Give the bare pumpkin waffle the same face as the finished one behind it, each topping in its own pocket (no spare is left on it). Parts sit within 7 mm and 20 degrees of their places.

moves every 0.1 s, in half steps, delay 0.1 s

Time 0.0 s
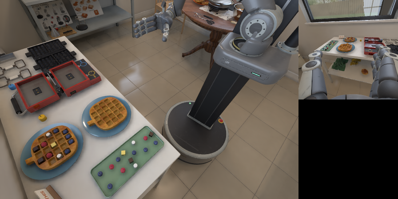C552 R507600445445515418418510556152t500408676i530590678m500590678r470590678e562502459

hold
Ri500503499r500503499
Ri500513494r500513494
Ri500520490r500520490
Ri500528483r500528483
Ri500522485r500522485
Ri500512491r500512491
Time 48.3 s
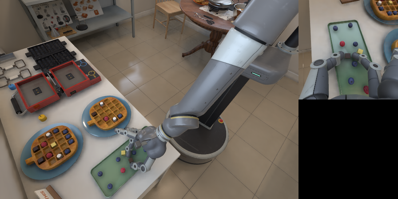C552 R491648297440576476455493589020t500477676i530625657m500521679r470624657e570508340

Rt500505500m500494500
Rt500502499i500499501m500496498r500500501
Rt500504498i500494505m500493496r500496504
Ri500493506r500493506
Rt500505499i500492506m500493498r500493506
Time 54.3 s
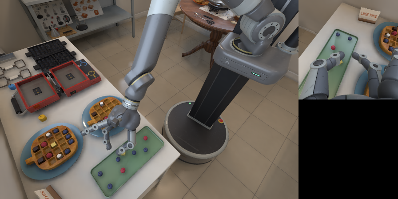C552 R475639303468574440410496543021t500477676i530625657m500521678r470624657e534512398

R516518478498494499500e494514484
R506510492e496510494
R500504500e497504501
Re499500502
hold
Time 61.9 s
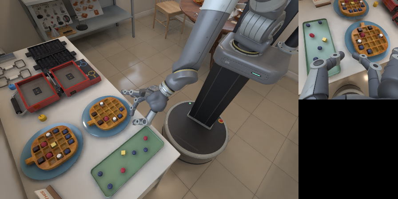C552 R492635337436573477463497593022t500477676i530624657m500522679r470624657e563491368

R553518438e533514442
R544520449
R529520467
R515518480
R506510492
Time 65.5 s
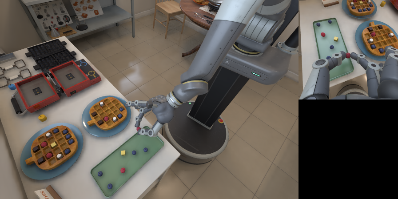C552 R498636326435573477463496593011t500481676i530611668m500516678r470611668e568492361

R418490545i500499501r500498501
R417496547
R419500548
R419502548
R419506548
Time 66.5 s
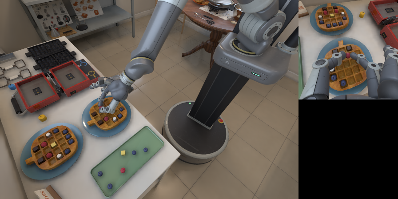C552 R453636351436573477463496593011t500481676i530608670m500516678r470608669e545501385

R491510505
hold
hold
hold
R500512500
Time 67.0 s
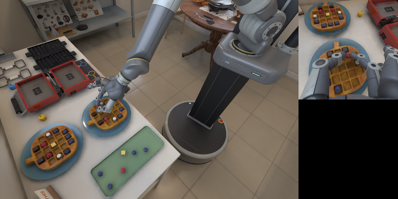C552 R450639353436573477463496593011t500481676i530608670m500516678r470608669e542503387

R502522501
R502520501
R500512500t500503499m500496499
R500506500t500501500m500499500
Rt500499500m500501500
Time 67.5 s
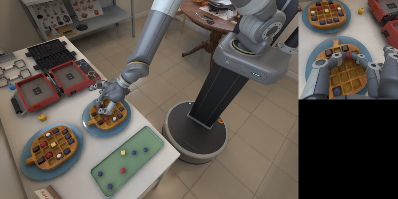C552 R450643353436573477463496593012t500481676i530608670m500516678r470608669e540506386

Rt500498500m500502500
Rt500496500m500503500
hold
Rt500498500i500504497r500504498
Ri500510493r500510493
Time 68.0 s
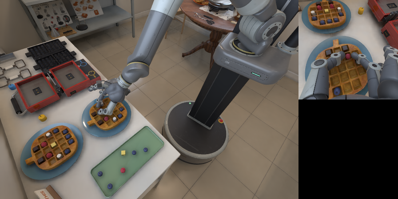C552 R450643353436573477463496593018t500478676i530608669m500519679r470608669e540506386

Ri500512491r500512491
Ri500511492r500510492
Ri500507494m500500499r500507494
Ri500504496r500505496
Ri500501498
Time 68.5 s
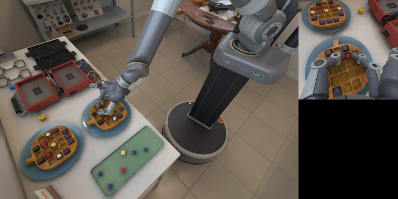C552 R450643353436573477463496593019t500477676i530622659m500520678r470622659e540506386

R500496500i500505496
R501484498i500505496
R504470495t500499500m500502500
R519464480i500503497
R539466460
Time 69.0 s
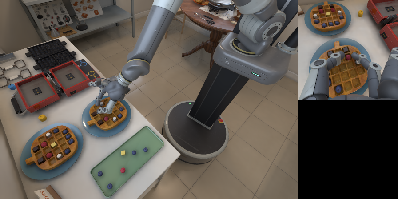C552 R451638352436573477463497593020t500477676i530623658m500520678r470625657e542504386

R555476438
R566488426e549480425
R572498422
R573504420
R571506421
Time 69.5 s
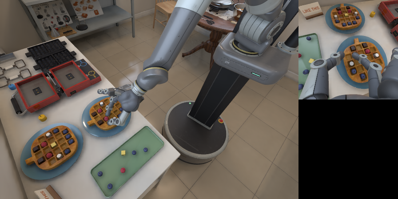C552 R466634336436573477463497593021t500477676i530625657m500521678r470625657e554497371

R571508421
R571512421
R570516423
R561518433
R551520446
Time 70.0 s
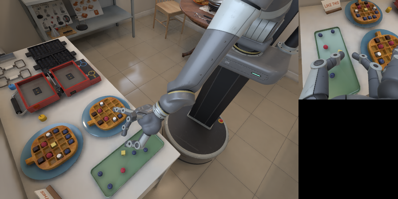C552 R486637314436573477463497593021t500477676i530625657m500521678r470625657e568498352

R533522464
R518520479
R508514492
R503504497
hold
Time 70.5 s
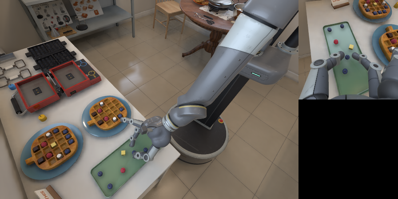C552 R494642305436573477463496593021t500477676i530625657m500521678r470625657e574502344

hold
R500514500500502500500
R501526498
R501528498500502500500
R500522500e496518485
R501516503e498512490
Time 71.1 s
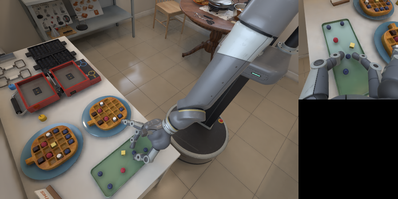C552 R495646305435573478464496593021t500477676i530625657m500521678r470625657e572505341

R500510500
hold
hold
Rt500505500m500496500
Rm500495500
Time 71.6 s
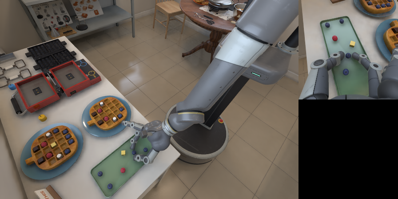C552 R495649305435573478465497593021t500477676i530625657m500521678r470625657e572507340

Rt500506500
Rt500506500m500495500
Rt500506500m500495500
Rt500502499m500497499
Rt500504498i500495505m500493497r500497503
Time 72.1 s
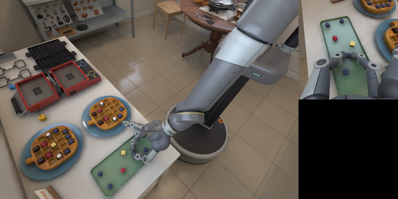C552 R495649305435573478465497593010t500483677i530625657m500517679r470625657e572507340

Rt500503498i500493506m500494497r500494506
Rt500504499i500493506m500494498r500493506
Rt500504499i500494505
Ri500495504
hold
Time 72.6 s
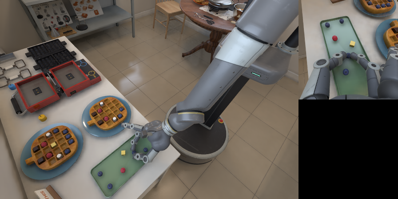C552 R495649305435573478465496593010t500483676i530617663m500516678r470617664e572507340

Ri500499501r500501499
R500498500
R499486502
R498468504i500501499
R494452515500504500500
R487442529500508500500
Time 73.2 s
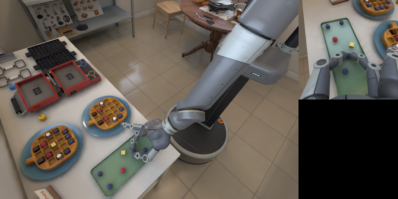C552 R494647305435573478465496593010t500483676i530615665m500516678r470613666e573504341

R476448557500512500500
R467462582500514500500
R461478592500516500500
R460488594500516500500
R461494596501518498500
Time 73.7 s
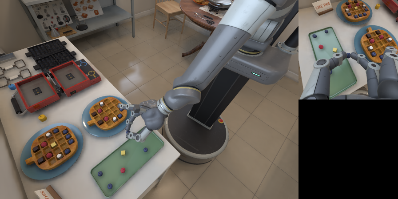C552 R487634323433573486476497597009t500483676i530613667m500516678r470613667e574495351

R460498598500518500500
R460504598500518500500
R462510595500516500500
R466514584502512501500
R473518569502510501500
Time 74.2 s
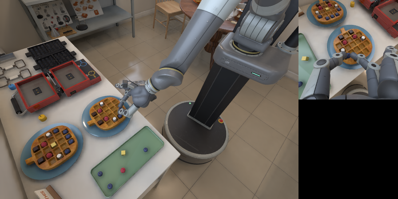C552 R477633347432573496490497599009t500483676i530613667m500516678r470613667e564494361

R481518544500506500500
R490518524500504500500
R495512511
hold
hold
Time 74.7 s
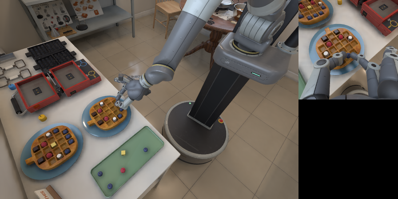C552 R471638361432573501497496600009t500483676i530613667m500516678r470613667e557497365

hold
R500512500
R500522500
R500520500
R500512500t500503499i500503498m500495499r500503498
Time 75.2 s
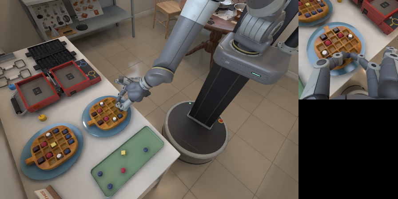C552 R471642361432573501497496600009t500483676i530613667m500516678r470613667e556499365

Rt500501500i500501499m500498500r500501499
Rt500499500i500499500m500501500r500499500
Rt500498500i500499501m500502500r500499501
Rt500496500m500503500
Rm500503500
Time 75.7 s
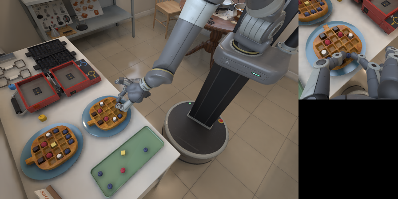C552 R471643361432573501497496600013t500482676i530613667m500518679r470614666e555500364

Rt500496500i500503497m500501500r500503498
Ri500507494m500500499r500507494
Ri500509492r500507494
Rt500500499i500508493
Ri500506495r500508493
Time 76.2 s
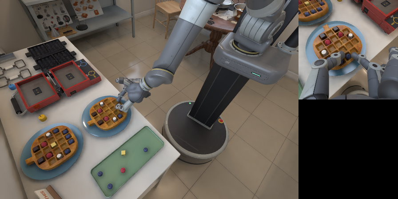C552 R471643361432573501497496600018t500478676i530618662m500519678r470617664e555500364

Rr500509492
hold
Rr500505496
hold
R501498498
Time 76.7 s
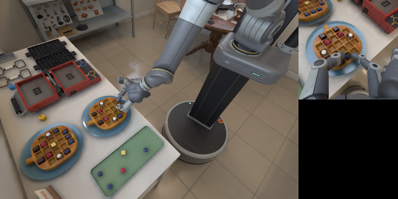C552 R471643361432573501497496600017t500478676i530625657m500519678r470624658e555500364

R501486498
R504472495t500498500m500502500
R516464478
R528464455m500502500
R542476433
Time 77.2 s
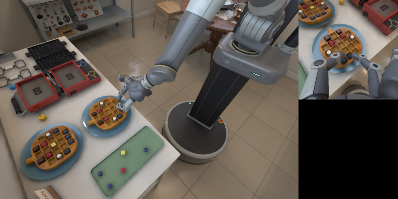C552 R474636358432573501497497600020t500477676i530625657m500521678r470625657e559496364

R552488418e568496433
R557498411
R558502410
R557506411
R557510413
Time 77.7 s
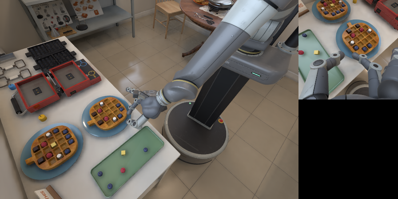C552 R489634335432573501497496600021t500477676i530625657m500521678r470625656e577495348

R557514413
R556516415
R549518425
R539520439
R525520461
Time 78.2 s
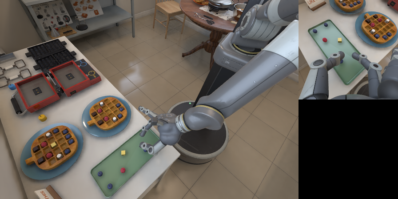C552 R504639312432573501497496600021t500477676i530625657m500521678r470625656e596502332

R514520478
R507512490
hold
hold
hold
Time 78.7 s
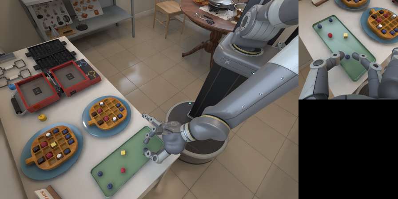C552 R507642307432573501497496600021t500477676i530625657m500521678r470625656e599506329

hold
hold
R500514500
R498528499
R498528499
R500522500
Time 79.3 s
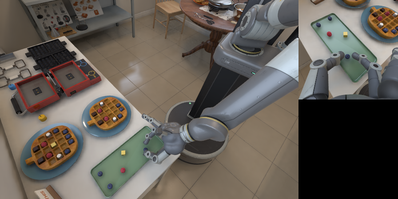C552 R507645308432573501497496600021t500477676i530625657m500521678r470625656e598509327

R502514501
R500508500
hold
R500502500
hold
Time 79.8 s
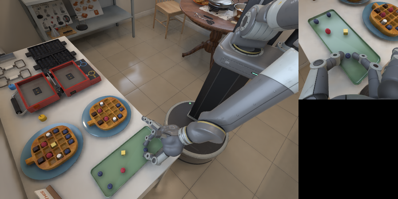C552 R506649308432573501497496600021t500477676i530625657m500521678r470625656e598512325

Rt500504500m500495500
hold
Rt500504500
Rt500504500m500495500
Rt500504500m500495500
Rt500499500m500499500
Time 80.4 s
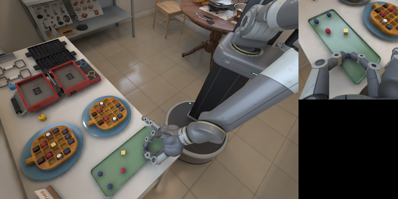C552 R507649307432573501497496600012t500481676i530625657m500516678r470625656e598512325

Rt500502499i500498502m500496498r500497503
Rt500503498i500493506m500495497r500493506
Rt500505499i500493506m500494498r500493506
Ri500492506r500493506
Ri500492506r500493506
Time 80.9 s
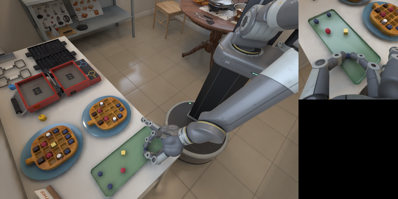C552 R507649307432573501497496600010t500481676i530619662m500515678r470619662e598512325

Ri500492506
Rt500504498i500492505m500494498r500497502
R499492502t500505498i500494504m500493498r500499501
R499478502i500495503r500499501
R494462508i500495503r500497502
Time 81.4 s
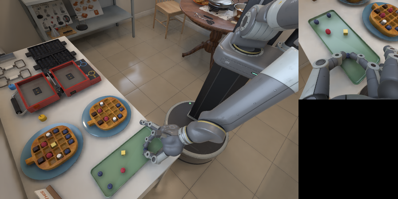C552 R506648308432573501497496600009t500482676i530608669m500515678r470613667e598511326

R488448519r500499501
R474448541
R458456563
R446470579e449464548
R442482584
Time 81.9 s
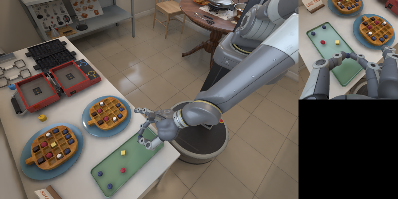C552 R501636316432573501497496600009t500482676i530603672m500514678r470611668e596501334

R442488586
R443494587
R443498587
R442500586
R442504584
